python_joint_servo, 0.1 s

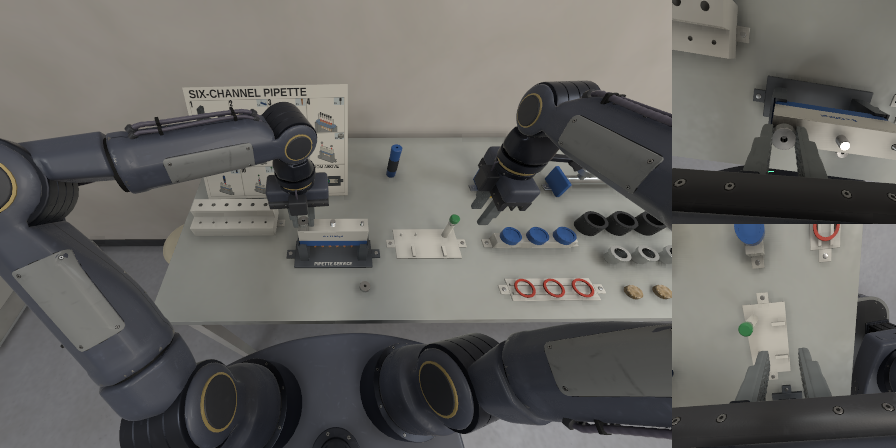R joints -9 -4 -16 106 -22 77 -87, 340 -332 977, 0 0 -100, -100 9 0, 30. L joints 6 37 59 100 -44 82 -114, 384 30 934, 0 0 -100, -2 -100 0, 23. Torso joints 405. Base. Head -6 55. Camera 43 -8 1408, 56 -6 -82, -10 -100 0
right.servo_j([-0.152, -0.072, -0.271, 1.844, -0.376, 1.343, -1.515])
right.gripper.move(0.030)
left.servo_j([0.107, 0.645, 1.030, 1.750, -0.765, 1.428, -1.995])
left.gripper.move(0.023)
torso.move(0.405)
base.move(0.000, 0.000, 0.000)
head.move(-0.098, 0.966)

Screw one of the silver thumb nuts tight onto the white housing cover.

left.servo_j([0.144, 0.691, 1.104, 1.752, -0.813, 1.463, -2.356])
left.gripper.move(0.033)
head.move(-0.097, 0.966)
